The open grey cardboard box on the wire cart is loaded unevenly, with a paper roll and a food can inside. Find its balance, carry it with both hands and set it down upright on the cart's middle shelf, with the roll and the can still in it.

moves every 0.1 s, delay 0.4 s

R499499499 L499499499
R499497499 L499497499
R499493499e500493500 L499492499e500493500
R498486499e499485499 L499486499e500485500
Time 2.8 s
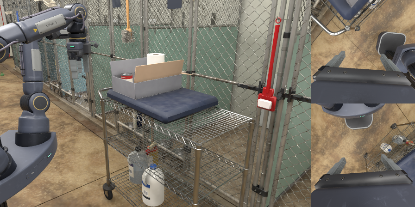C519 R426548495500600500509500600110e374514442 L391571628500600500491500400110e349511561

R498479499e499479499 L499479499e500479500
R499474499e500478501 L499474499e500478500
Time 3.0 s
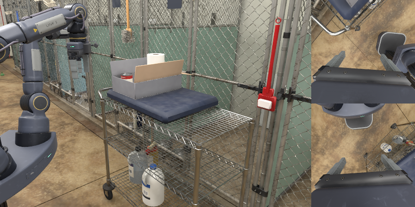C519 R426548495500600500509500600110e374514442 L391571628500600500491500400110e349511561

R499472499e501479502 L499472499e500478500
R499475499e501479501 L499474499e500479500
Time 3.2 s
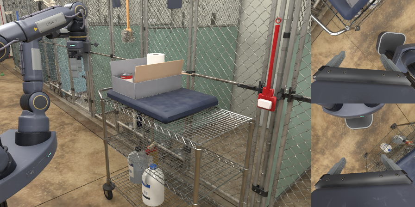C519 R427546495500600500509500600110e374513442 L391568628500600500491500400110e349510562

R499478499e500479500 L499477499e500479500
R499479499e500479500 L499479499e500479500
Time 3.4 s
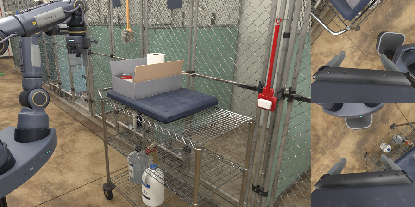C519 R426541495500600500509500600110e374509442 L391564628500600500491500400110e349506561

R499478499e500478500 L499479499e500478500
R498477499e500478500 L498477499e500478500
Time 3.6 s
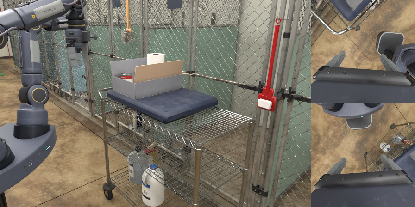C519 R426537495500600500509500600110e374504443 L391559628500600500491500400110e349501562

R498478499e500478500 L498477499e500479500
R499479499e500479500 L499478499e500479500
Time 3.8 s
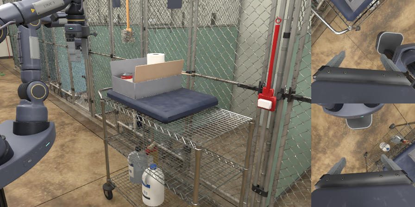C519 R427531495500600500509500600110e374500443 L391553628500600500491500400110e349497562

R499478499e500479500 L499478499e500479500
R499478498e500478500 L499478499e500479500
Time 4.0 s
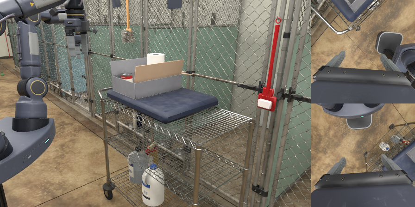C519 R427526495500600500509500600110e374495443 L391549628500600500491500400110e349492562

R499480498e499478499 L499480499e500478500
R499485499e499478497 L499485499e500478500
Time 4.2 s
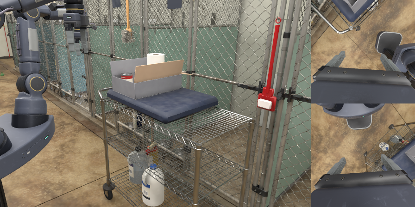C519 R426522495500600500509500600110e374491443 L391544628500600500491500400110e349488561

R498491499e499486498 L498491499e500486500
hold
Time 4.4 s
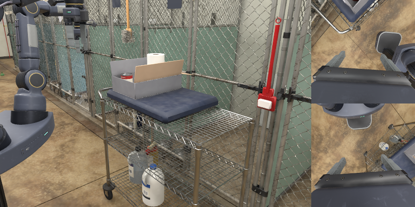C519 R426517495500600500509500600110e374486443 L391540628500600500491500400110e349483562

hold
R499499499
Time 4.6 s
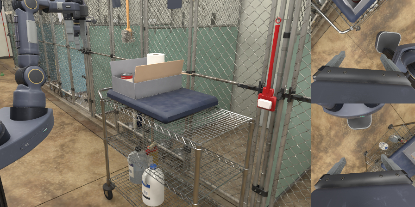C519 R427513495500600500509500600110e374482443 L391536628500600500491500400110e349479562

hold
L499499498500500500490
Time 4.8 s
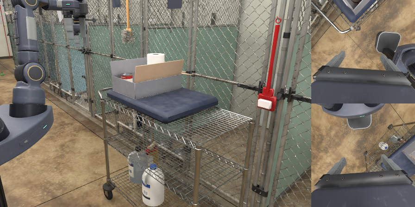C519 R426512495500600500509500600110e374478442 L391535628500600500491500400110e349475562

L506503496500504499500
L518508493500509499480
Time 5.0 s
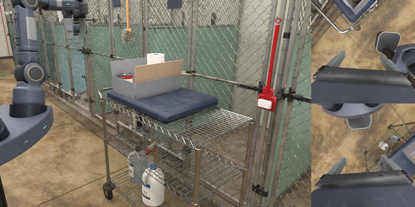C519 R426512495500600500509500600110e374478442 L391535628500600500491500400110e349475562

L530514490499513498500
L537518488499515498488
L541520487499515498500
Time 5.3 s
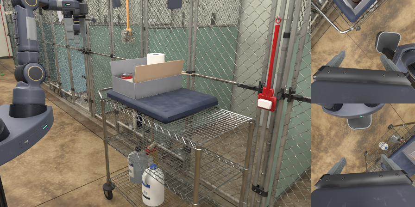C519 R426512495500600500509500600110e374478442 L391535628500600500491500400110e349475562

L543521486499514498490
L544524486499514498500
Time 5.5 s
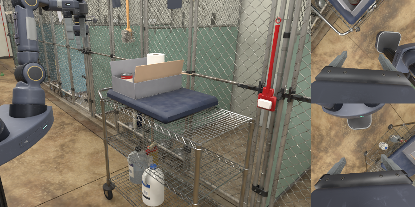C519 R426512495500600500509500600110e374478442 L393536627500600500487500401099e349475562

L542524488500514498493
L538523490500514497500
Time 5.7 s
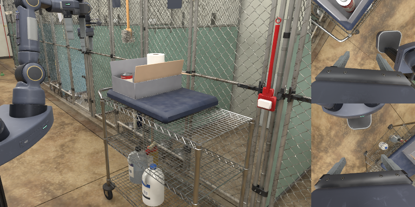C519 R426512495500600500509500600110e374478442 L402541624502600498474499403079e351476565

L535523493499513497496
L531524495499512498500
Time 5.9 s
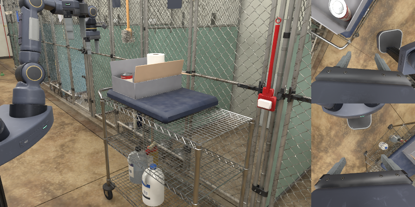C519 R426512495500600500509500600110e374478442 L411545621502600497464498407069e355477568

L530526496500511499495
L530527497500510498500
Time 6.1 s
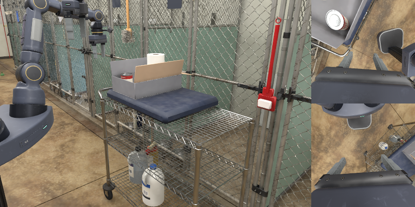C519 R427512495500600500509500600110e374478442 L420551619503600497455499411062e359479571

L528528498499509498496
L525526498499509498500
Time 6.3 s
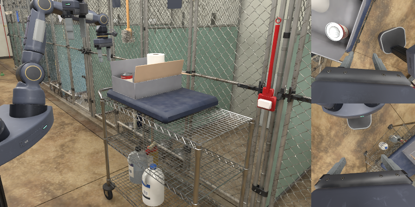C519 R426512495500600500509500600110e374478442 L428556617505600496446499416058e363481574

L522524498500509498495
L519520498500510498500
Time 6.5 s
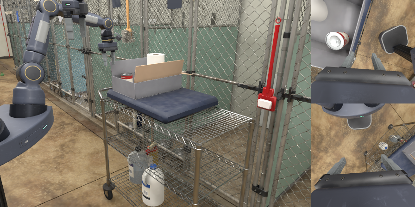C519 R426512495500600500509500600110e374478442 L433560617505600495441499419053e368483577

L514516498500510499500
L508509499500507499500
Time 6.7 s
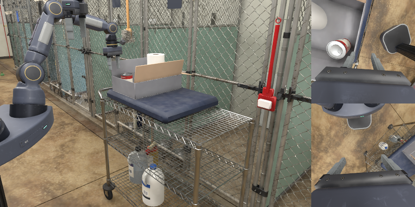C519 R427512495500600500509500600110e374478442 L441568616506600494434499425049e374486580

L503503499
hold
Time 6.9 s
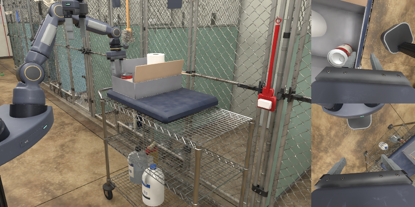C519 R427512495500600500509500600110e374478442 L446573616506600493429499429044e378489583

hold
hold
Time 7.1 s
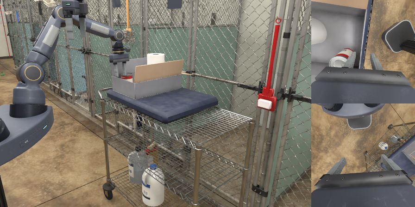C519 R427512495500600500509500600110e374478442 L450577616506599492424500435044e381492584

hold
hold
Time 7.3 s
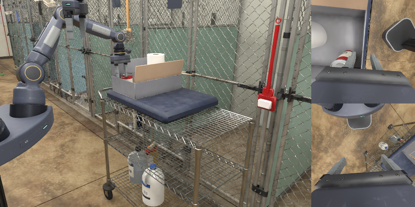C519 R427512495500600500509500600110e374478442 L451578616506599492422500437044e382492585

L498498498
hold
L498498498
hold
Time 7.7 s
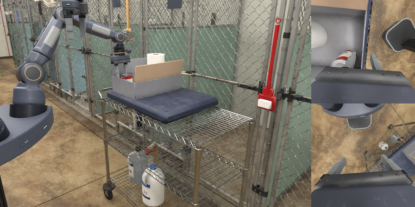C519 R426512495500600500509500600110e374478442 L451578616507599492422500437044e382492585

hold
L500506498500500500495
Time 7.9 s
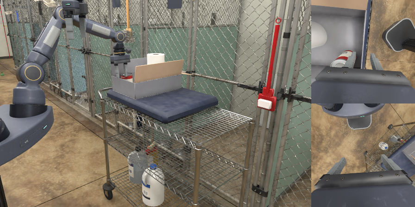C519 R426512495500600500509500600110e374478442 L451578616507599492423500437044e382492585

L502513496500500500490e503506506
L502519496
L502520496500499500486
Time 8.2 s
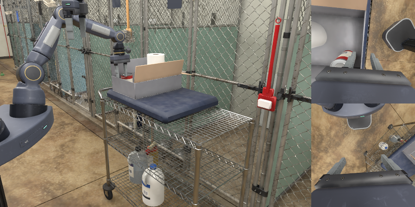C519 R426512495500600500509500600110e374478442 L450578615507599492423500437044e382492585

L502521496
L501522496500500500494
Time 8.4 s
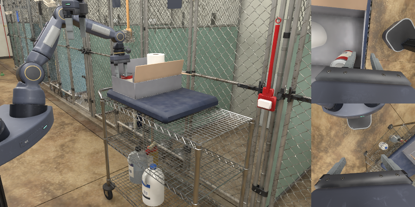C519 R426512495500600500509500600110e374478442 L451579615507599492423500437044e382492585

L500520498
L500516498
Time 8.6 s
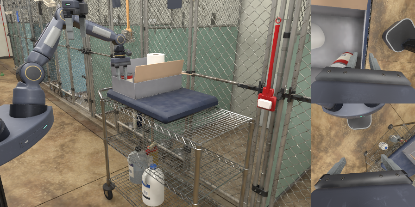C519 R426512495500600500509500600110e374478442 L451583615507599492423500437034e383494586

L499509498
hold
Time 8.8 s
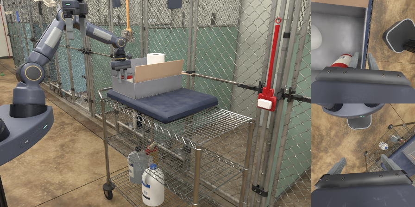C519 R426512495500600500509500600110e374478442 L452586614506599492423500436028e384495587

hold
L499498499500500499478
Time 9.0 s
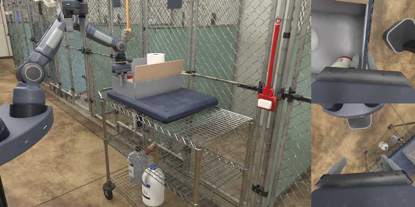C519 R427512495500600500509500600110e374478442 L452591613506599491423499436022e386497588

hold
hold
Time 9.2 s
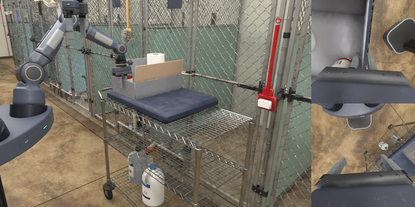C519 R426512495500600500509500600110e374478442 L452594613506599491423499436022e387498589

hold
hold
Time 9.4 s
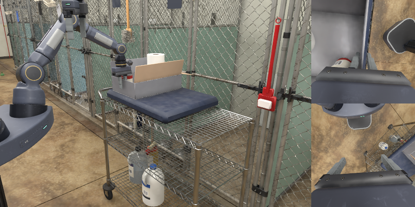C519 R426512495500600500509500600110e374478442 L452595613506599492423500436022e386498589

L499499499
hold
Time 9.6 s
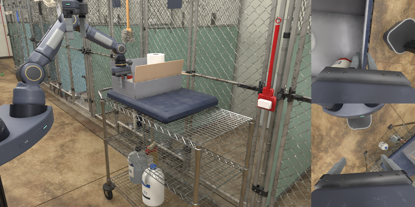C519 R426512495500600500509500600110e374478442 L452595613507599491423500436022e386497589

hold
R501503496500493499497 L501497491500498501500
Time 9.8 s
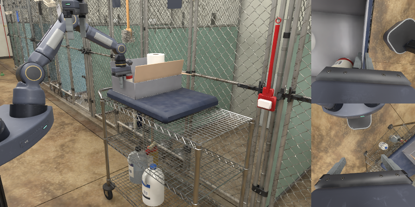C519 R426512495500600500509500600110e374478442 L452595613507599491423500436004e386497589

R503506493500486498493 L503495481500495501500
R505509490501483498500 L504493473499493502500
R506510489501483498489 L505492470499493502500
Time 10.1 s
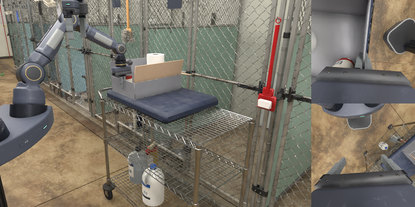C519 R426512495500600500509500600110e374478442 L452595613507599491423500436004e386497589

R506511488500482499500 L506493467500493501500
R506512488500482499494 L508494465500492501500
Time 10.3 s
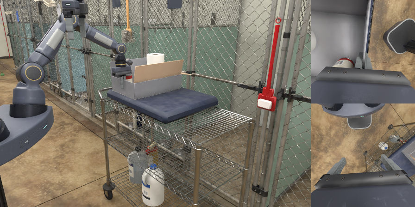C519 R427513495500600500506500600110e374478441 L453595612507599491424500436004e386497588

R508514487501482498500 L511495462500491501500
R509515486501482498494 L513497460500491501500
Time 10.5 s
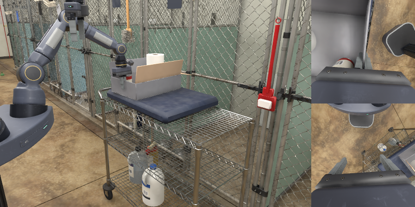C519 R428515493502600500493500600103e373478439 L454594607507599491427499431004e387496586

R509516485500481498500 L516497458500491501500
R509516485500481498494 L518497458501490501500
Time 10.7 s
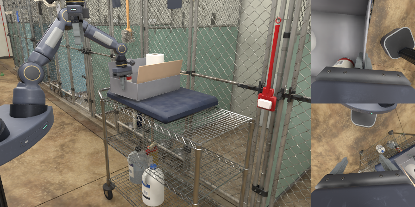C519 R430517491502600501480500598098e373478437 L455593600507599491432498427004e387494584

R509516485501482498500 L520497458500490501500
R509516485502482499494 L522498459501490501500
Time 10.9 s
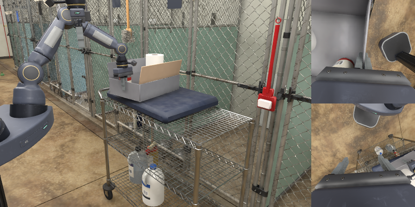C519 R432520488503600502467500594092e373478435 L458593593507599491437498422004e388493581

R509517485501481499500 L524497459501489501500
R509517485501481499493 L525497461501489501500
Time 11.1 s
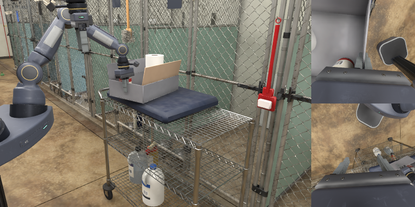C519 R433523486504600502458500591086e373478432 L460593586508599492442498418004e390492578

R509516485501481498500 L527497463501489501500
R509516485502481499495 L528497465501490501500
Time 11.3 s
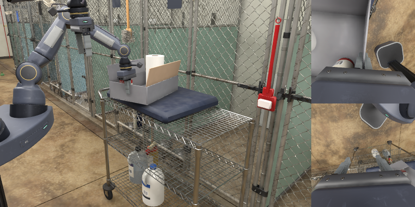C519 R436526483505600503445500584080e373478430 L464592577508599493449498414004e394492575

R508515485502481499500 L528497466501490501500
R508515486501482499495 L528498468501490501500
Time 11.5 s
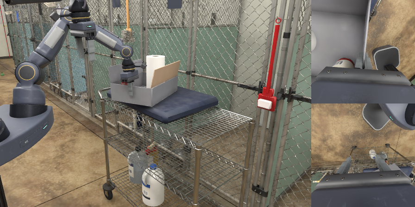C519 R438530480505600505435500576074e374479427 L469593569509599494457498410004e398493571

R507514487501482499500 L528498472501490501500
R507514488501482499496 L527498475501491501500
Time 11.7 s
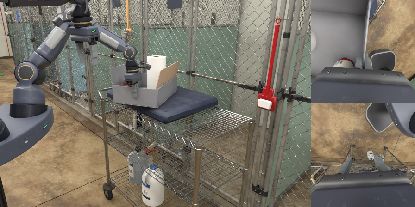C519 R441535476505600507422500563067e374480425 L477592559510599495468498405004e403495567

R506512489502482499500 L525499478501492501500
R505511490502482499497 L523501480502493501500
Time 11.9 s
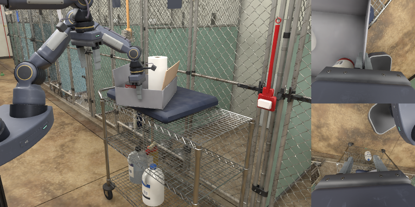C519 R443538473504600509414499551062e375480423 L483592551510599495475498403004e408498562

R504509492502483500500 L520502484502494501500
R503507493501484500500 L517501486502495501500
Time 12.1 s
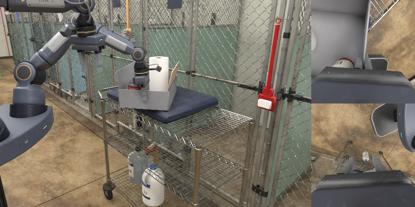C519 R444541471504599510408500540057e376481421 L489593545510599496484498401004e412501558

R501504496501490500500 L508500492
L501498497
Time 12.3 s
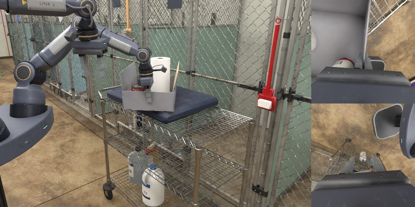C519 R446544469503599511405500530053e377482420 L494593542510599497489498401004e417504553

R498499500
hold
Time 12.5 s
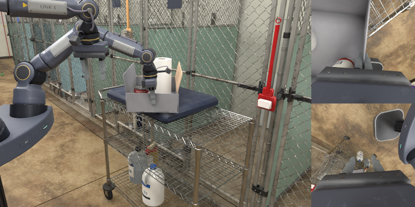C519 R447546467502599513401500514050e379483418 L500594537511599499496499400004e420508549

L498497500501500502500
hold
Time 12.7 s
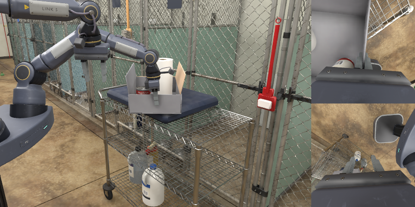C519 R448548465500599514400499506050e379484418 L503594535511599500498500400004e422511547

L498498500
R498499500
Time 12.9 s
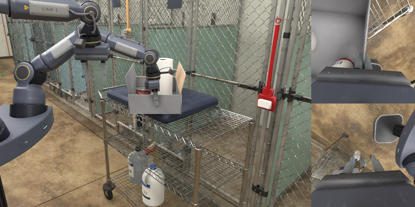C519 R448548466500599514400499505050e379484418 L503594535511599500498500400004e422511547

hold
hold
